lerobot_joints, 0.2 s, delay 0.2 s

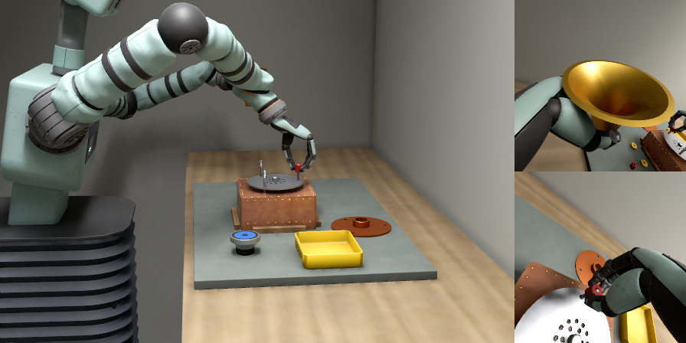R joints 134 50 -119 105 -120 72 -96, 570 -121 979, 0 0 -100, 94 -34 0, 8, tips 13 29 104, 20 50 105, 6 50 105. L joints 17 75 13 106 141 -56 50, 498 303 1078, 0 -95 -31, -100 0 0, 28, tips 13 -19 104, 20 -58 105, 5 -59 105. Torso joints 186. Base. Camera 349 -1661 1363, 8 97 -25, 100 -9 -1
{"right_j1.pos": 133.8, "right_j2.pos": 49.9, "right_j3.pos": -119.2, "right_j4.pos": 104.7, "right_j5.pos": -120.0, "right_j6.pos": 72.2, "right_j7.pos": -96.3, "right_grip.pos": 10, "right_thumb_x.pos": 12.8, "right_thumb_y.pos": 29.4, "right_thumb_z.pos": 103.8, "right_index_x.pos": 20.4, "right_index_y.pos": 50.3, "right_index_z.pos": 105.2, "right_middle_x.pos": 5.7, "right_middle_y.pos": 49.8, "right_middle_z.pos": 104.8, "left_j1.pos": 16.7, "left_j2.pos": 75.1, "left_j3.pos": 13.4, "left_j4.pos": 106.1, "left_j5.pos": 140.6, "left_j6.pos": -56.4, "left_j7.pos": 50.0, "left_grip.pos": 34, "left_thumb_x.pos": 12.8, "left_thumb_y.pos": -18.6, "left_thumb_z.pos": 104.4, "left_index_x.pos": 19.8, "left_index_y.pos": -58.3, "left_index_z.pos": 105.0, "left_middle_x.pos": 5.4, "left_middle_y.pos": -59.4, "left_middle_z.pos": 105.0, "t1.pos": 186.0, "forward.pos": 0.0, "left.pos": 0.0, "turn_left.pos": 0.0}

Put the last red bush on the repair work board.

{"right_j1.pos": 136.7, "right_j2.pos": 50.4, "right_j3.pos": -118.2, "right_j4.pos": 103.5, "right_j5.pos": -116.5, "right_j6.pos": 74.2, "right_j7.pos": -100.6, "right_grip.pos": 0, "right_thumb_x.pos": 13.5, "right_thumb_y.pos": 37.3, "right_thumb_z.pos": 101.4, "right_index_x.pos": 19.2, "right_index_y.pos": 46.8, "right_index_z.pos": 104.0, "right_middle_x.pos": 5.5, "right_middle_y.pos": 45.3, "right_middle_z.pos": 103.0, "left_j1.pos": 16.7, "left_j2.pos": 75.1, "left_j3.pos": 13.4, "left_j4.pos": 106.1, "left_j5.pos": 140.6, "left_j6.pos": -56.4, "left_j7.pos": 50.0, "left_grip.pos": 16, "left_thumb_x.pos": 14.6, "left_thumb_y.pos": -31.3, "left_thumb_z.pos": 101.5, "left_index_x.pos": 18.8, "left_index_y.pos": -52.0, "left_index_z.pos": 103.0, "left_middle_x.pos": 5.7, "left_middle_y.pos": -52.3, "left_middle_z.pos": 102.2, "t1.pos": 186.0, "forward.pos": 0.0, "left.pos": 0.0, "turn_left.pos": 0.0}
